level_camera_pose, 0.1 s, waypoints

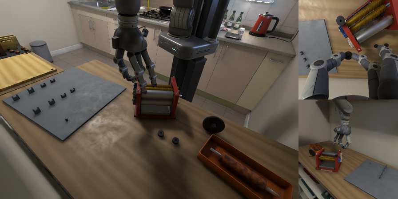R -56 286 474, 0 100 0, 80 0 -60, 17, tips 0 -21 175, 30 95 176, 0 19 177, -30 94 177. Base. Camera 480, 4 65 76, 100 -7 0
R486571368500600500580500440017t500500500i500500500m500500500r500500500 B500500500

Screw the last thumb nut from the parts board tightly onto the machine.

R492571365500600500600500495003t500526488i500500499m500460478 B501500500
